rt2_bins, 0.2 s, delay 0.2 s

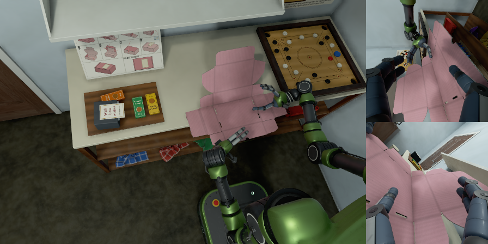R 596 -108 841, 23 97 8, 49 -19 85, 116, tips 0 -67 146, 12 66 147, -12 66 147. L 428 68 842, 44 -88 -18, 0 21 -98, 87, tips 0 52 146, 12 -52 146, -12 -51 146. Base. Camera 166 510 1900, 34 -17 -93, -24 -97 9

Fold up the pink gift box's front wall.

0 126 132 130 113 99 157 30 128 134 129 128 123 129 128 124 129 146 118 117 129 127 135 79 128 128 128 128 128 128 128 128 128 128 128 128
